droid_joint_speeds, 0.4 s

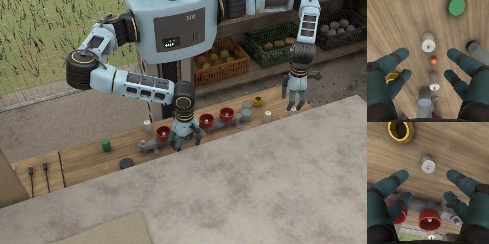R joints 100 36 -108 104 -85 76 -44, 455 -118 891, 0 0 -100, 34 -94 0, 52, tips 19 -34 131, 19 34 131, -19 33 131, -19 -34 131. L joints 108 78 -117 118 -91 80 21, 403 332 890, 0 0 -100, 95 -31 0, 52, tips 18 34 131, 19 -34 131, -19 -34 131, -19 34 131. Torso joints 663. Base. Camera 1195 -385 1783, -67 24 -70, 36 93 -3

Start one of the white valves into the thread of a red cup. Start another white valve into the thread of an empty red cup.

[-0.11, -0.03, -0.06, -0.04, -0.10, -0.10, 0.01, 0.54, 0.000, 0.000, 0.000, 0.000, 0.000, 0.000, 0.000, 0.000, 0.000, 0.000, 0.000, 0.000, -0.13, -0.05, -0.06, -0.03, -0.09, -0.16, 0.03, 0.52, 0.000, 0.000, 0.000, 0.000, 0.000, 0.000, 0.000, 0.000, 0.000, 0.000, 0.000, 0.000, 0.000, 0.000, 0.000, 0.000]
